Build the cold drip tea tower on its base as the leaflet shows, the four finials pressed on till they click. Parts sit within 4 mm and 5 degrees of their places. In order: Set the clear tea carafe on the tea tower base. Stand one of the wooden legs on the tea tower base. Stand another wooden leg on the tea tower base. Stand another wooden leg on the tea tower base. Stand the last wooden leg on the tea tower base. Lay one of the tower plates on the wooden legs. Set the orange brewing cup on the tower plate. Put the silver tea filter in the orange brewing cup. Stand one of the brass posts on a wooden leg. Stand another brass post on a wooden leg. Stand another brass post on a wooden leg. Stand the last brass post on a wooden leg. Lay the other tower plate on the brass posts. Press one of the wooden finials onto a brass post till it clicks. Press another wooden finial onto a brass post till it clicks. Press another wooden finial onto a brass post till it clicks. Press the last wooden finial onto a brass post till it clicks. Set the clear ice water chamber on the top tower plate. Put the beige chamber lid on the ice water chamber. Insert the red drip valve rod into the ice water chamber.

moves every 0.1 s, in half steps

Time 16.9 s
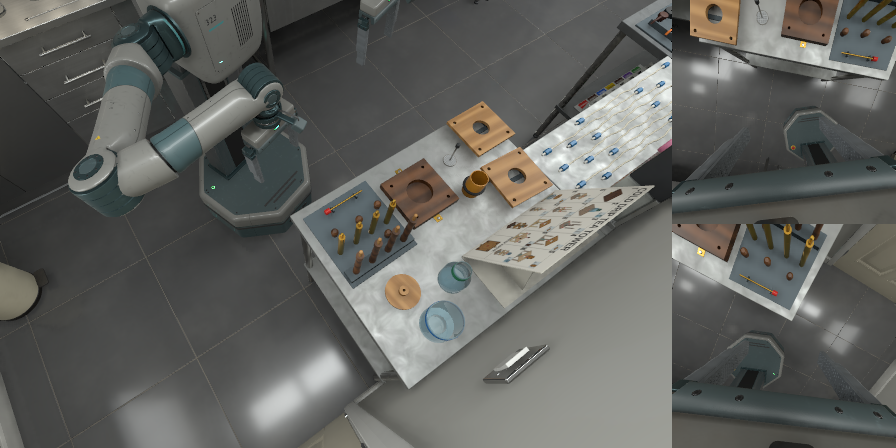C568 R463713380500600500440500420128e393657332 L529699467500600500440500420128e552645547

R498498501 L498498501
B502502499
B507507495
B514514490
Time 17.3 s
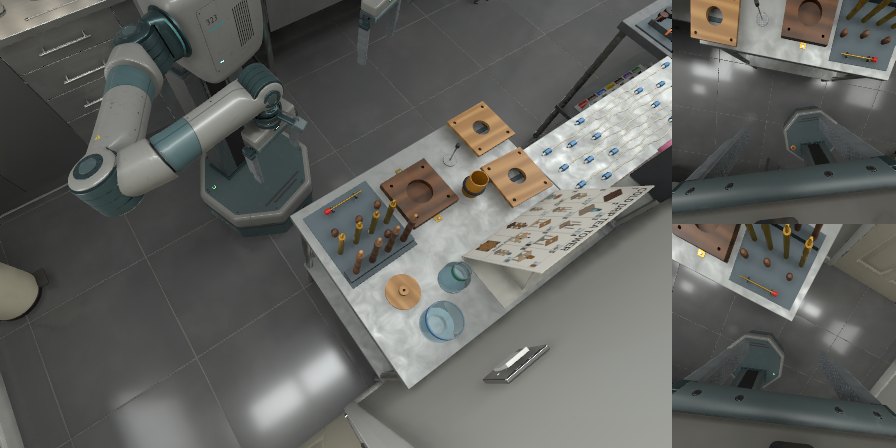C568 R463713380500600500439500420128e394657333 L529699466500600500439500420128e554645546

R504500502 B522521486
B529527482
B535533478
B539538474
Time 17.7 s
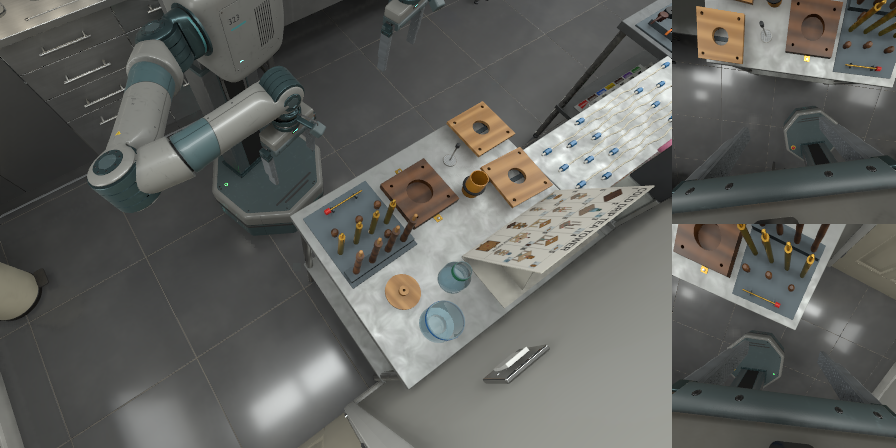C568 R475713378500600500435500424128e402657335 L546699460500600500435500424128e572645540

B544542471
L498498504 B547545469
B550547468
B551548467
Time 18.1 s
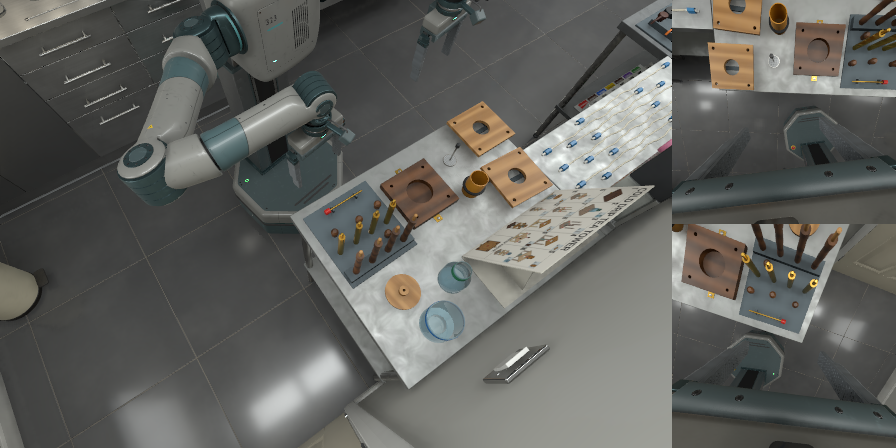C568 R489713375500600500429500430128e414657338 L567699452500600500429500430128e602645527

B552548467
B551547467
B548545469
B545542471
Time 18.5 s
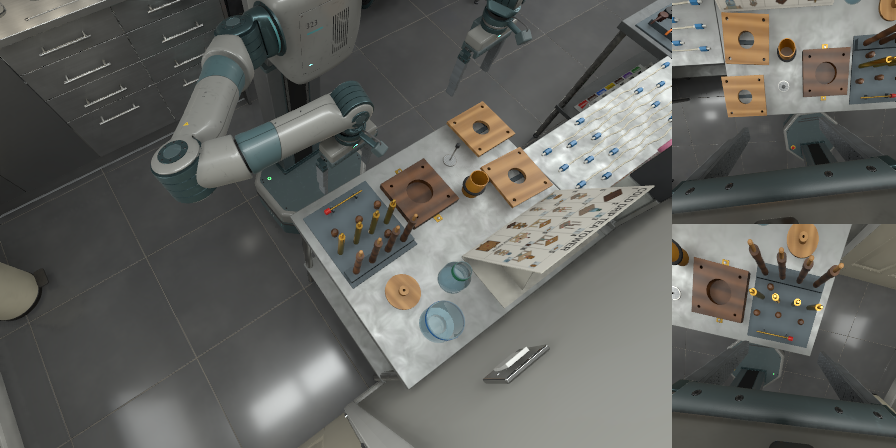C568 R509713369500600500422500438128e428657340 L594699437500600500422500438128e634645511

B541538473
B536534476
B529529480
B523523485
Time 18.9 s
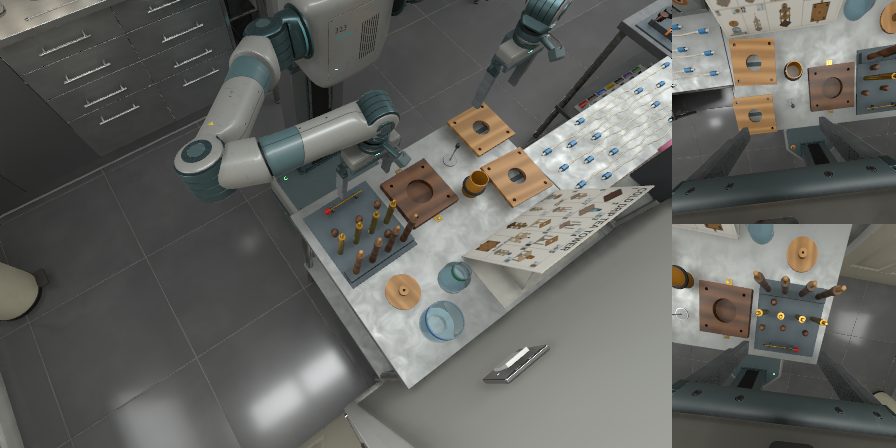C568 R519713365500600500418500443128e438657341 L609699427500600500418500443128e656645496

B516516489
B509509494
hold
hold
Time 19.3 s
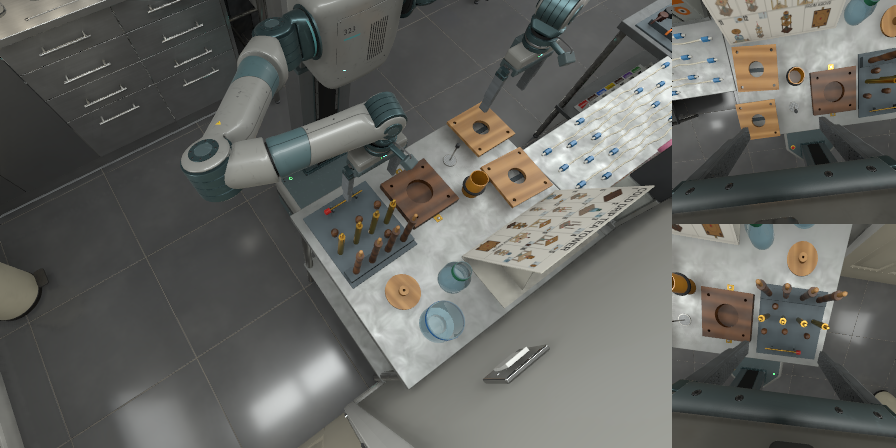C568 R522713364500600500417500444128e441657341 L613699424500600500417500444128e662645492

hold
hold
hold
hold
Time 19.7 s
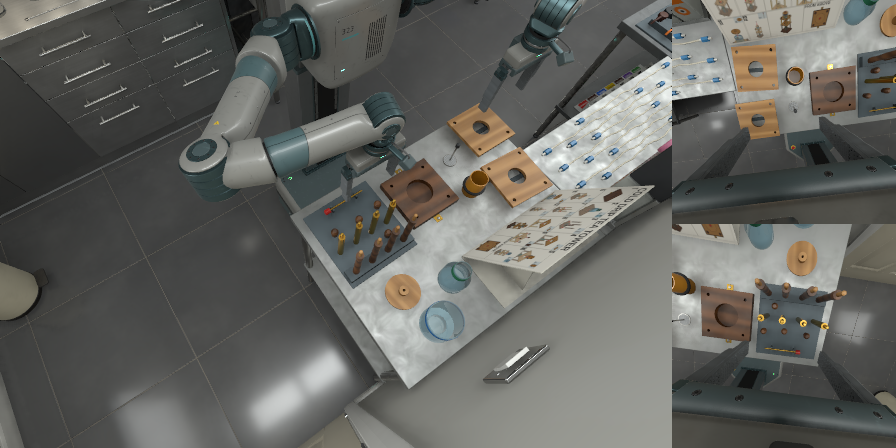C568 R522713363500600500417500444128e441657341 L613699424500600500417500444128e662645492

hold
hold
R512502492498498499460 L508508499500500500460
R531506480498496499500 L522522496500502500460
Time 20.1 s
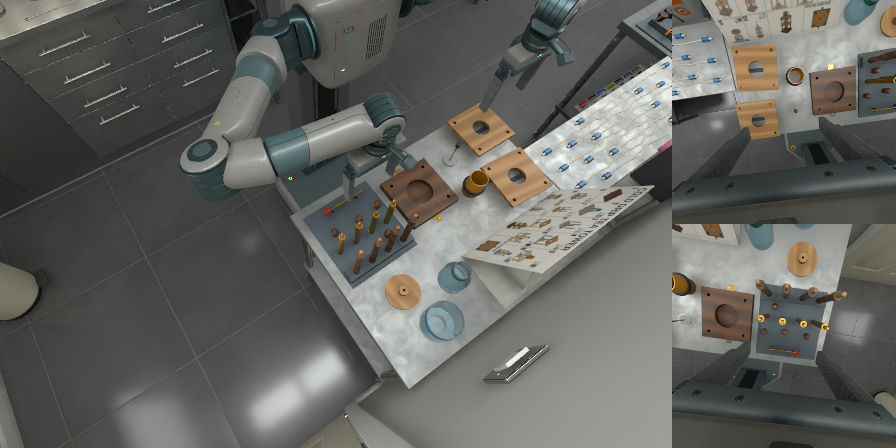C568 R523713363500600500417500444105e441657341 L613700424500600500417500444111e662645492

R562514459497494497500 L546548490500502500460
R588520442495490496500 L568570486500502500487
R607526426492488493500e583516487 L584588483500502500500
R618528420492486493500e594516489 L591596481498504499500
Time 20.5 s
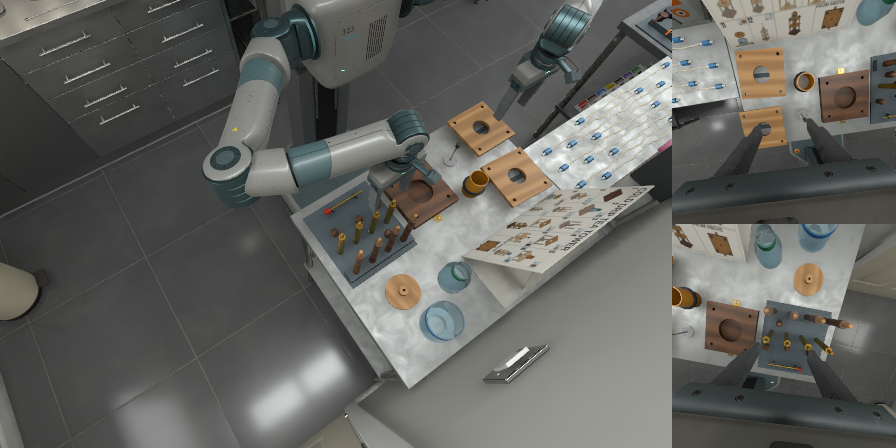C568 R537717353502600498420501439088e451659339 L624711421499600501416500445083e664652494

R621530417491486492500e594516492 L592598483498504499500
R621530417491486492500 L594598481498504499500
R621532417491486492500 L594598481498504499500e511554515
R618536417491488492500 L595598480498504499500e508546509
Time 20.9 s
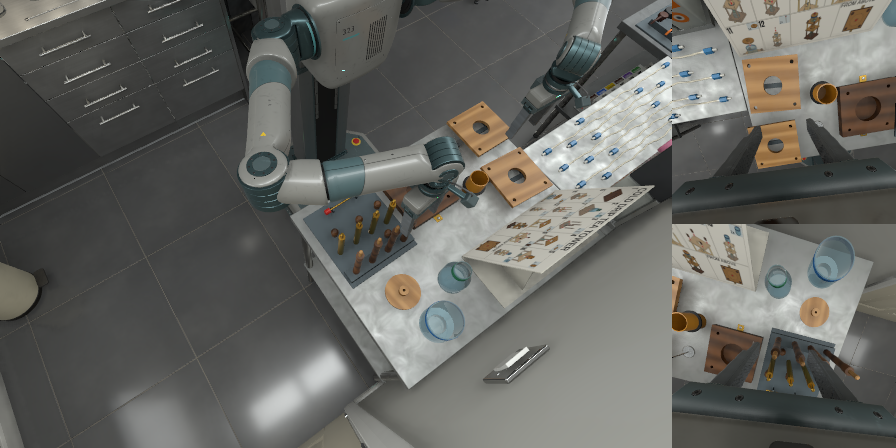C568 R557722340506600495425501433088e466662338 L640727417499600500415500447083e667662498

R621540417491486492500 L595598480498504499500e506548502
R618542417491486492500 L595598480500504497500e504548495
R619544418489486491500 L594598481500504497500e502550489
R615548420489486491500 L588600481498504499500e502550489
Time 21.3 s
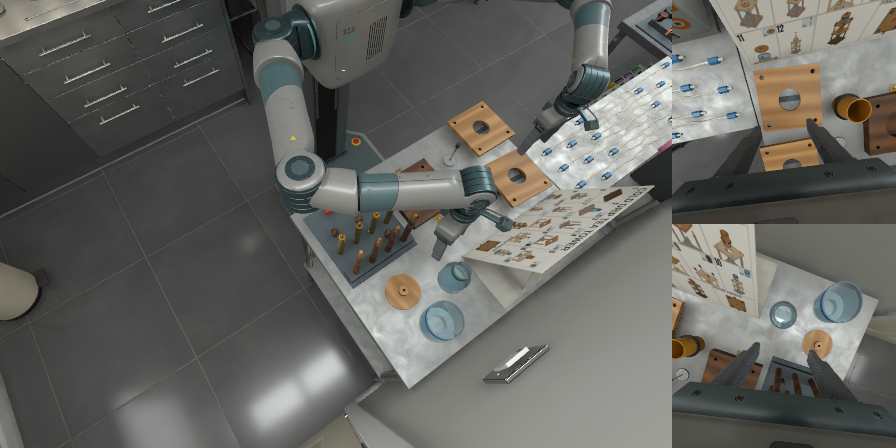C568 R576729327510599492431501428088e483666340 L655743414499600501414500449083e668670498

R600554428490488494500 L578598483498504499500e500550484
R583558442491490495500 L563594486e499544483
R551556463 L540578490
R527546478 L521556494
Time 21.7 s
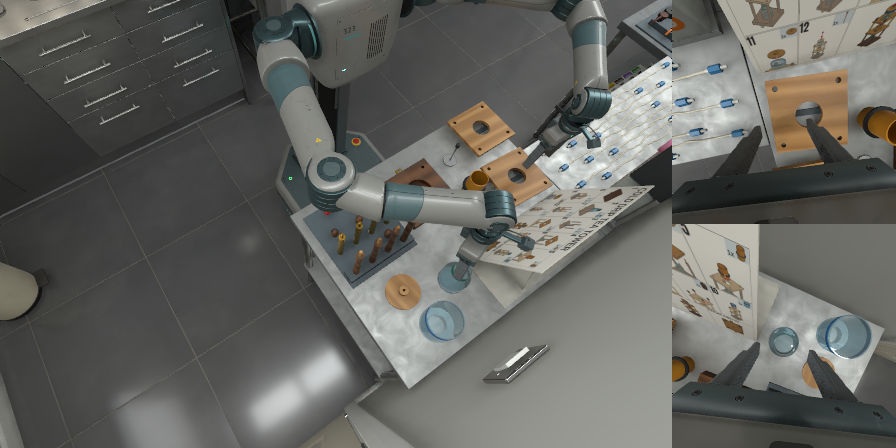C568 R590739318512599489435500424088e497672343 L666759412499600501413500451083e668677496

R509528489 L505532497
R500516497 L497518500
hold
hold
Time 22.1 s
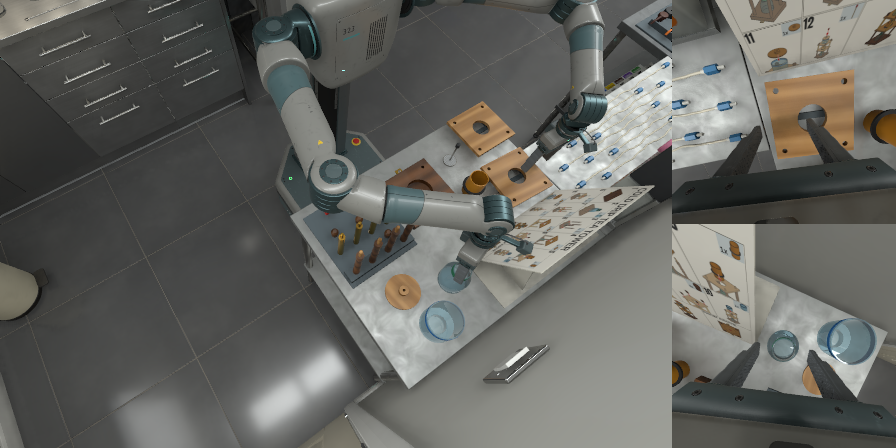C568 R590741317513599488435500424088e498674343 L666762412500600500413500451083e668679496

hold
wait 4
R494496500 L496494502
R493496502
hold
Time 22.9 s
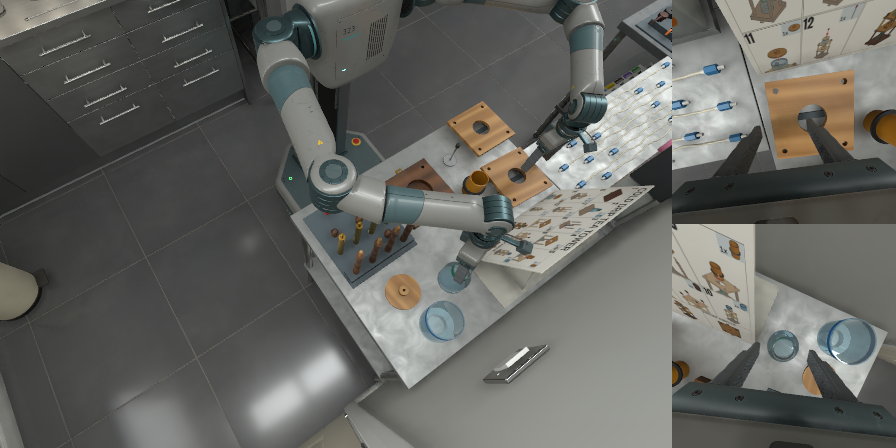C568 R590741317513598488435499424088e498674343 L666762412500600500413500451083e668679496

hold
L497496500
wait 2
R497512500501500498500
R497530500
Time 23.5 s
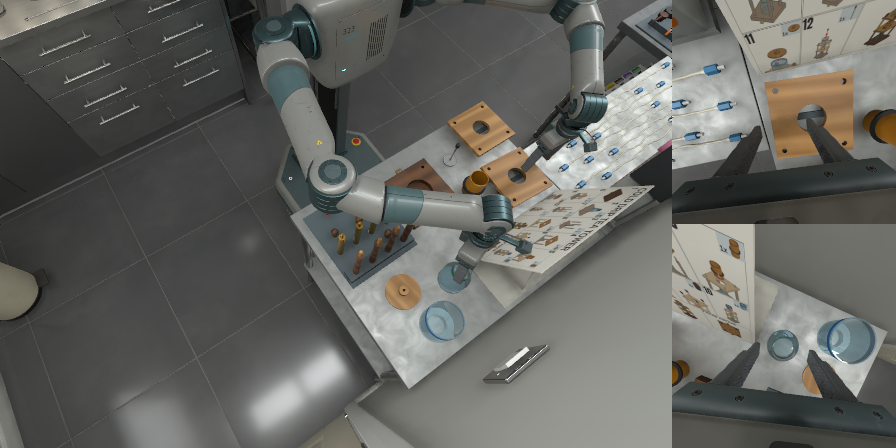C568 R590742317513598488435500424088e497674343 L666762412500600500413500451083e668679496

R497554500
R497570500
R497564500
R497550500
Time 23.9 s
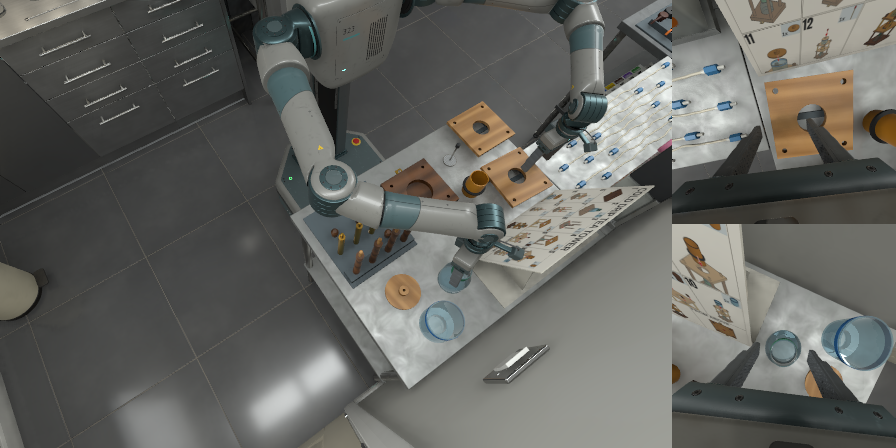C568 R590751317513599489435500424088e497680343 L666762412500600500413500451083e668679496

R497526500
hold
hold
hold
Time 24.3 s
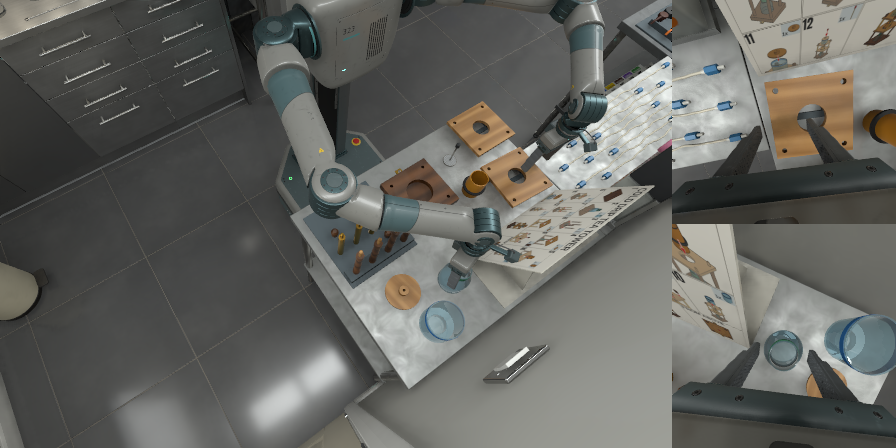C568 R590755317513598489435500424088e498682343 L666762412500600500413500451083e668679496

R497498500500502500460
R497498500500502500460
R496498502500500500461
hold
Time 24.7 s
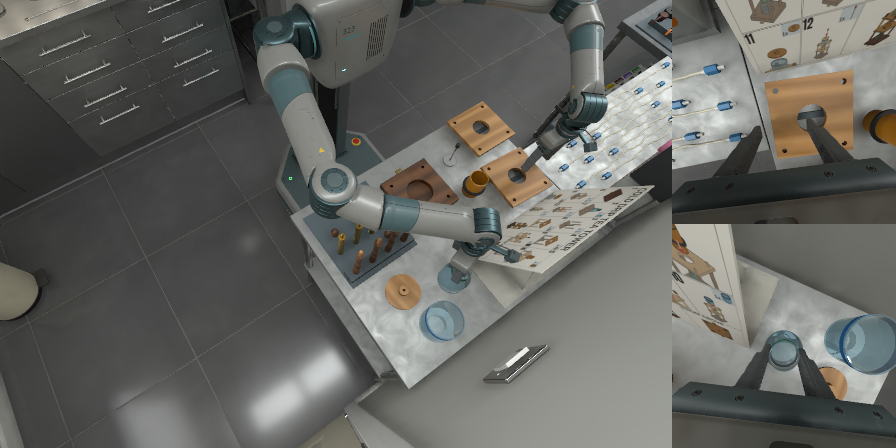C568 R590755317513599489434500425049e498682343 L666762412500600500413500451083e668679496

hold
hold
R499482502500500500494
R497462503
R494434519
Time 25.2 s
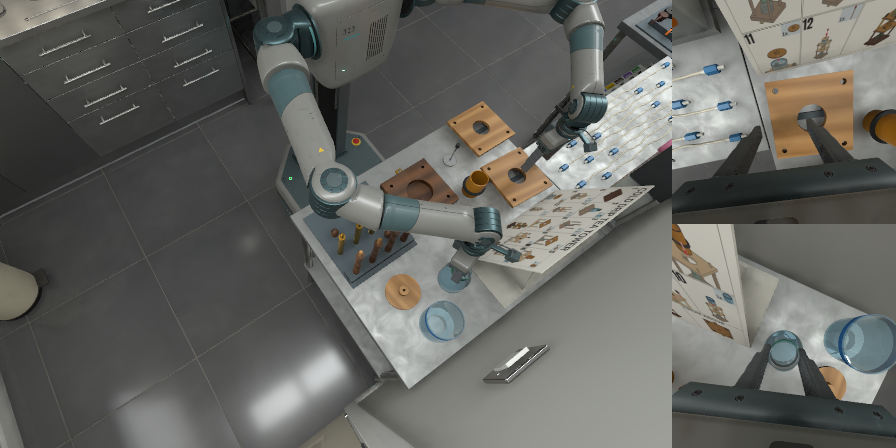C568 R590753317513599489435500424049e498681343 L666762412500600500413500451083e668679496

R487416539
R477424575
R470442607
R463468630
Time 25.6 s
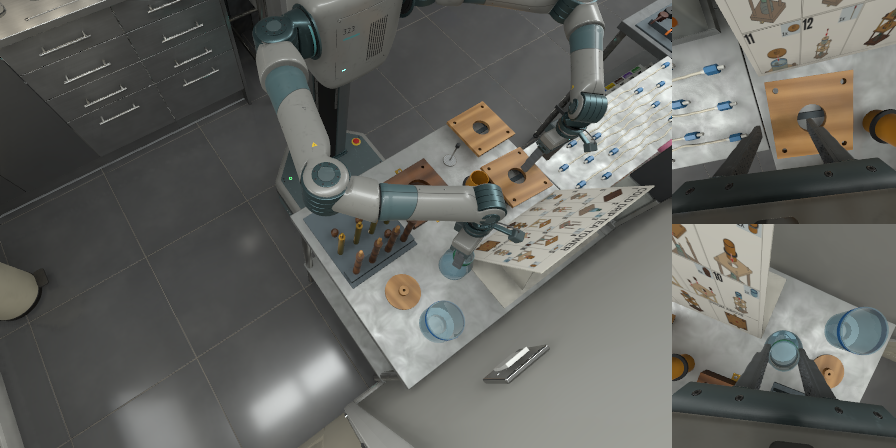C568 R587742327513598488434500424049e493674342 L666762412500600500413500451083e668679496

R463482640
R461490644
R461492644
R461492644
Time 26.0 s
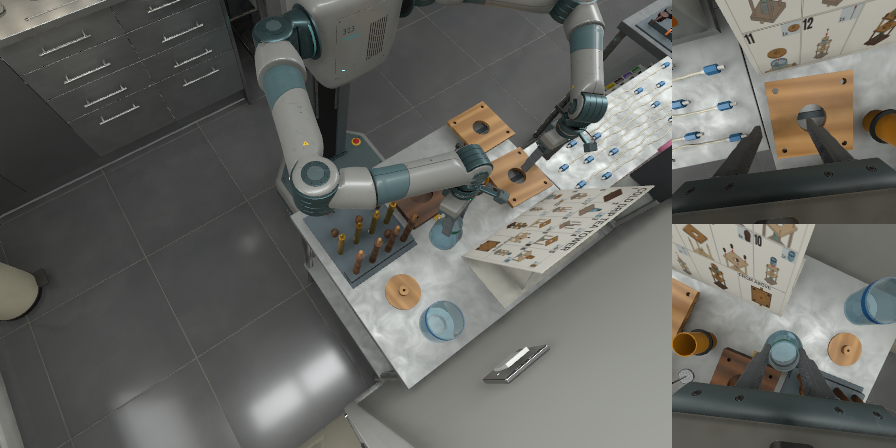C568 R582739349513598488434500424049e489672341 L666762412500600500413500451083e668679496

R461492644
R461492644
R461494644e527488508
R462504637
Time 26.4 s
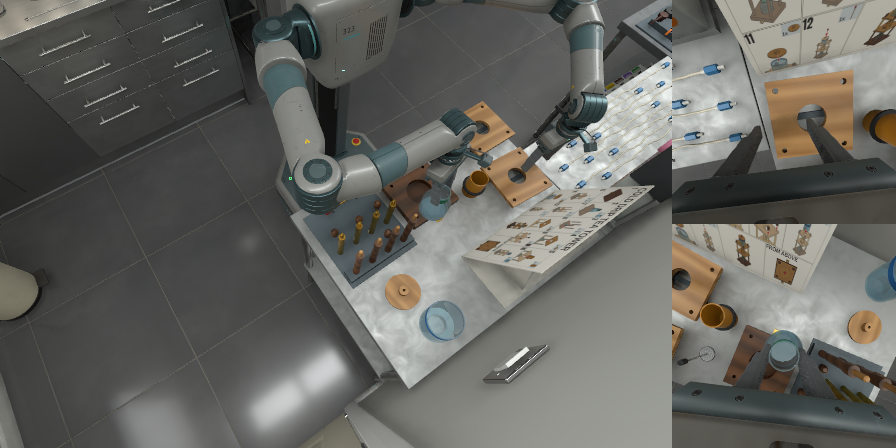C568 R576738372514598488434500424049e491670341 L666762412500600500413500451083e668679496

R464516623
R475528592
R483534559
R489532530
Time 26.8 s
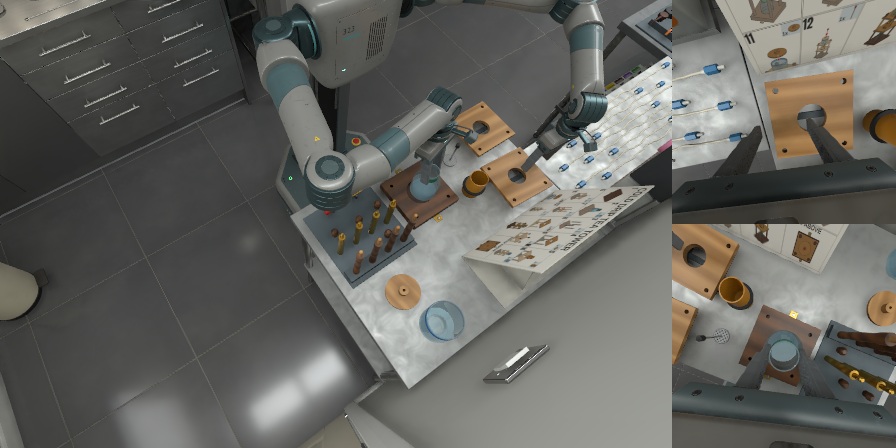C568 R572742388513598488434500424049e496671343 L666762412500600500413500451083e668679496

R494526513
R496518505
R497510503
hold
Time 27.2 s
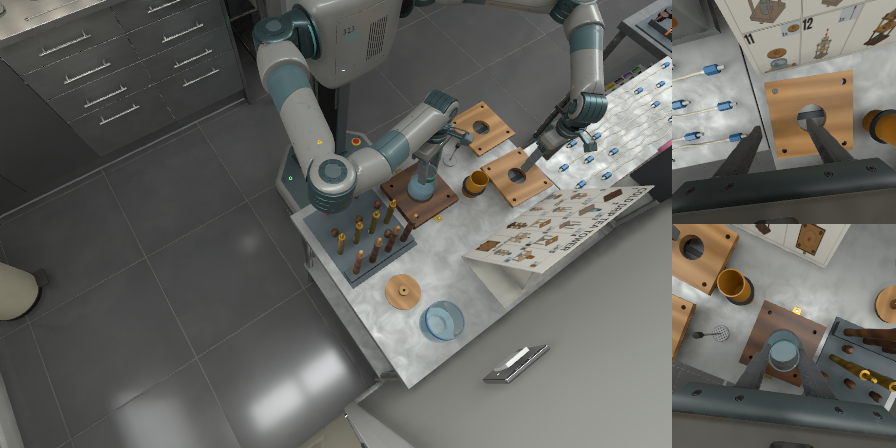C568 R571746390513599489435500424049e497674343 L666762412500600500413500451083e668679496

hold
R497500500
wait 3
R497500500
R499504502
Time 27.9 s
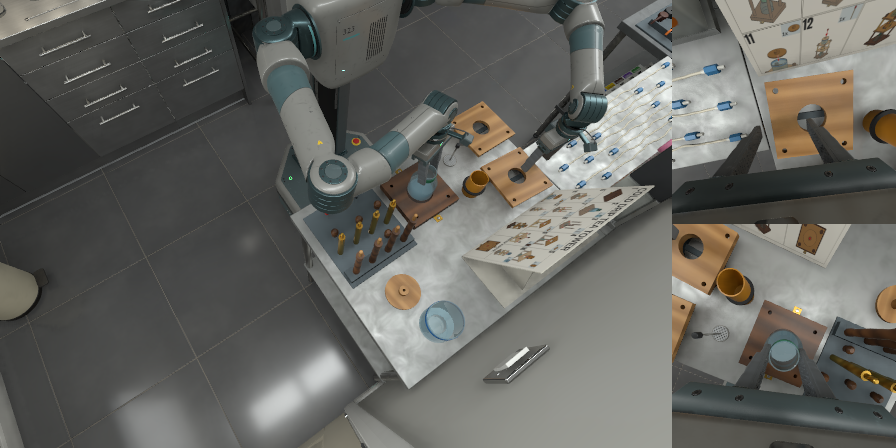C568 R571746390513599489435500424049e497674343 L666762412500600500413500451083e668679496

R500508500
R500510500
R498510499
R497510500
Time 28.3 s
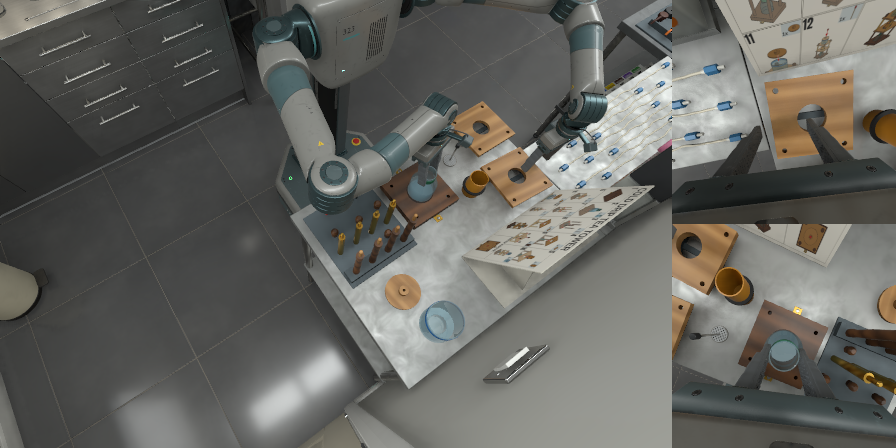C568 R571748389513599489435500424049e497676343 L666762412500600500413500451083e668679496

R497510500
R497512500
R497512500
R497512500
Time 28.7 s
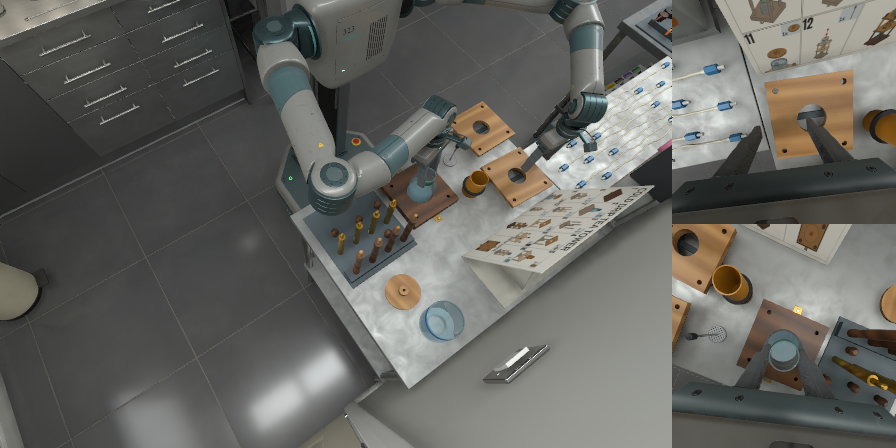C568 R571750389513599489435500424049e497677343 L666762412500600500413500451083e668679496

R499512502
R497512503
R497512503
R496510502
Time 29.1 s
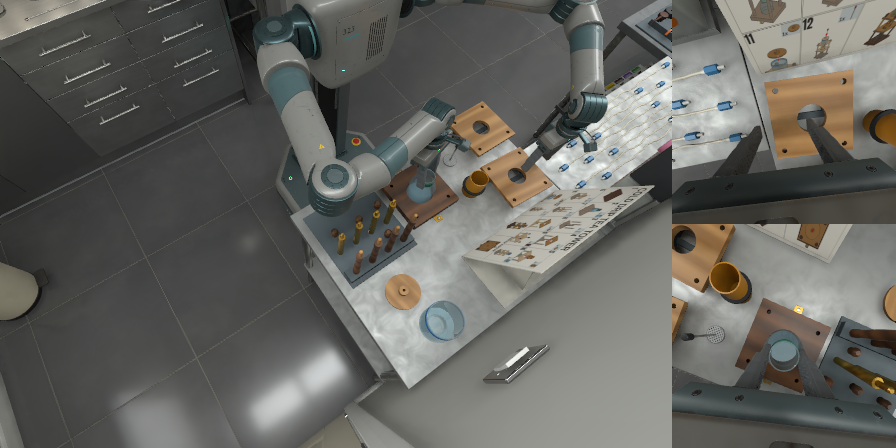C568 R571753389513599489435500424049e498679343 L666762412500600500413500451083e668679496

R497508500
hold
hold
hold
R497500500500500500519
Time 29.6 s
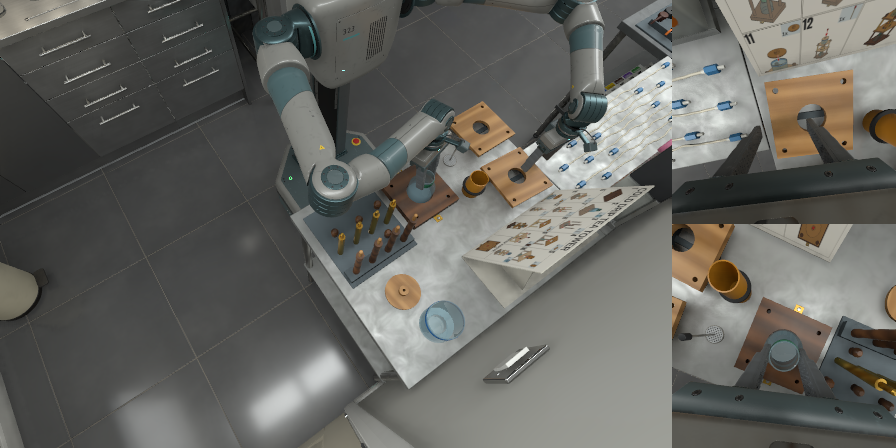C568 R571754390513599489435500424049e498679343 L666762412500600500413500451083e668679496

hold
hold
hold
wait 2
R497484500
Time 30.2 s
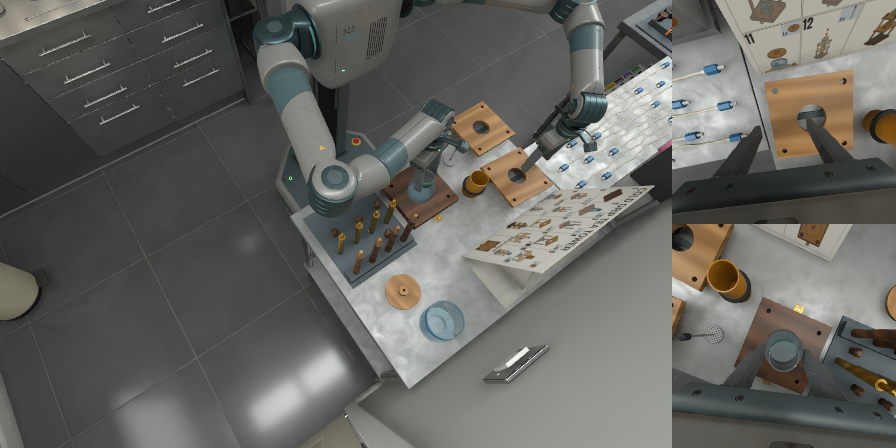C568 R571754389513599489435500424068e498680343 L666762412500600500413500451083e668679496

R497464500
R495432493
R492406485
R480394462503500503500
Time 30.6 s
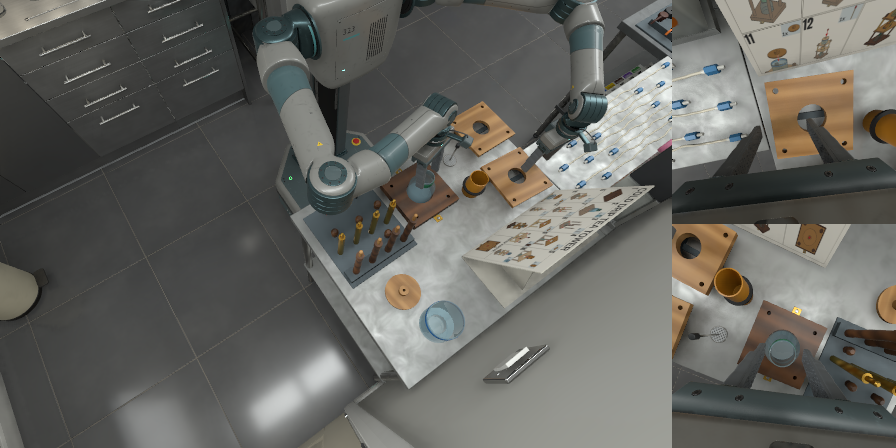C568 R571746388513599489435500424068e496674343 L666762412500600500413500451083e668679496

R469396435505500507478
R459406413508500509500
R452418400508500509500
R452426394509500511500
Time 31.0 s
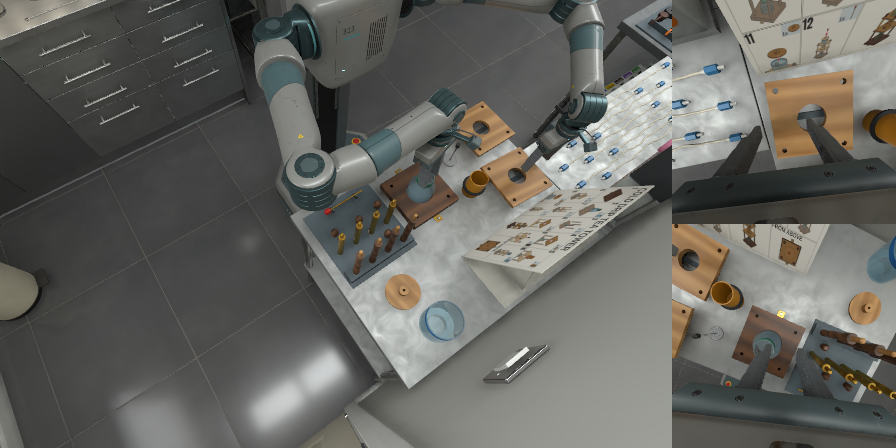C568 R566730376509599492435500424046e486665340 L666762412500600500413500451083e668679496

R449430391509500511500e430468492
R450432390509500511500e440470495
R450438393508500509500
R455460405506500508500
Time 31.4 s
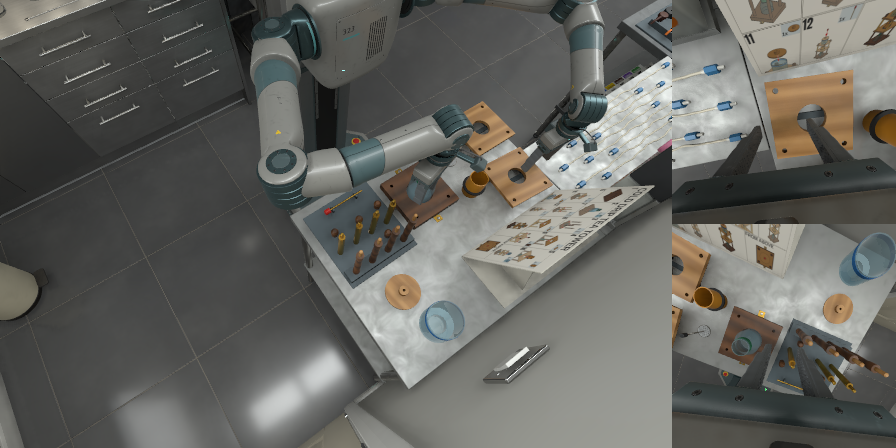C568 R559719359503600498435500424046e474660339 L666762412500600500413500451083e668679496

R464486423505500507500
R474510451
R486520474
R494520492
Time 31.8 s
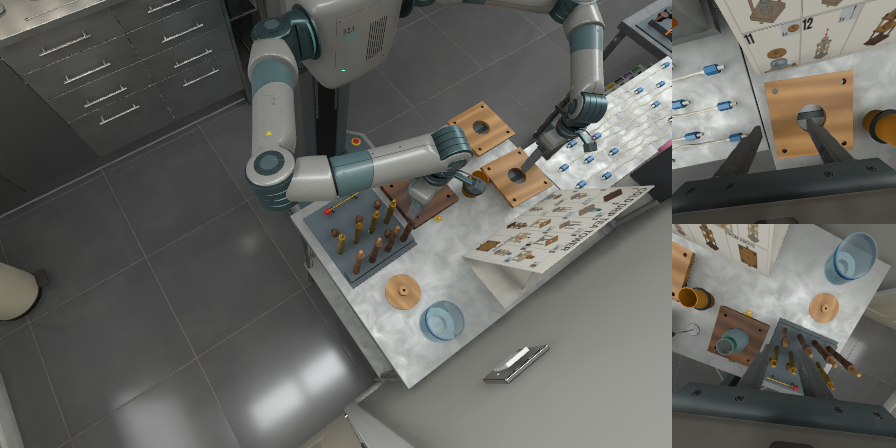C568 R554719348500600500435500424046e470661339 L666762412500600500413500451083e668679496

R498514499
hold
hold
hold
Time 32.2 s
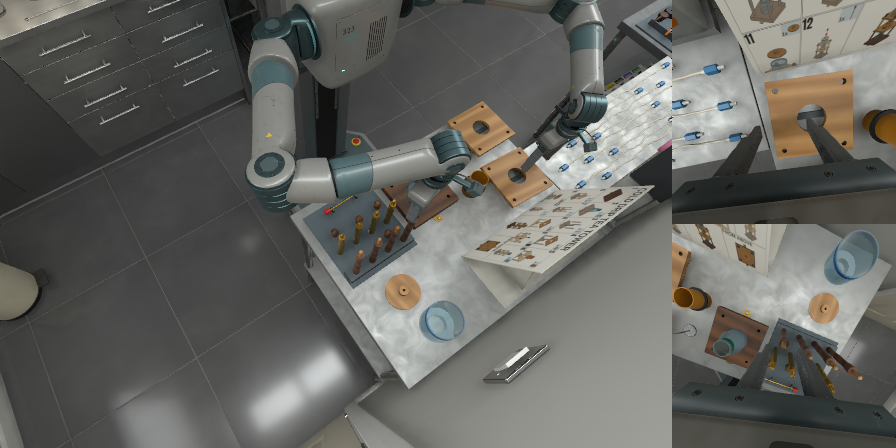C568 R554721348500600500435500424046e470662338 L666762412500600500413500451083e668679496

hold
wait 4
R499512502500502500500
R500530500
R500562500
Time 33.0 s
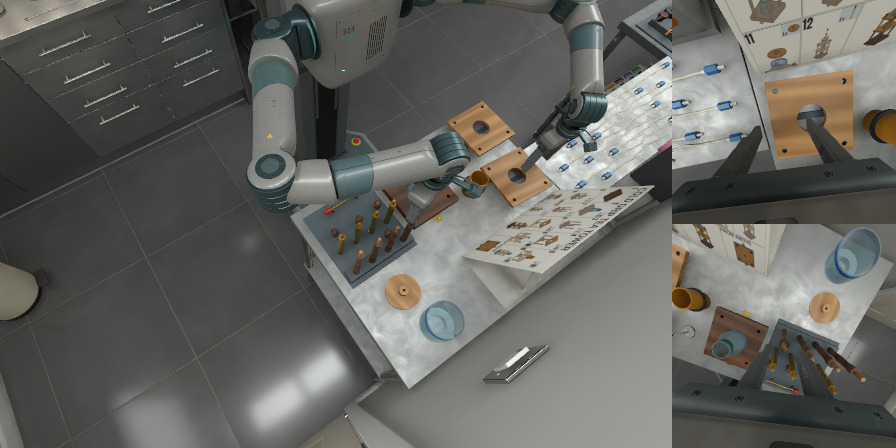C568 R554722348500600500434500425046e470663338 L666762412500600500413500451083e668679496

R498584499
R497596500
R497590500e503546497
R496572502
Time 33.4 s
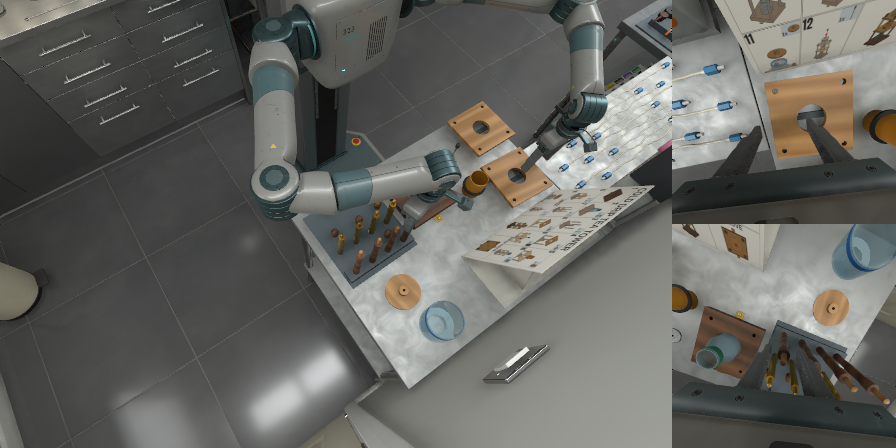C568 R554738348500600500434500425046e470671337 L666762412500600500413500451083e668679496

R497548503
R499526502
R499510502
hold
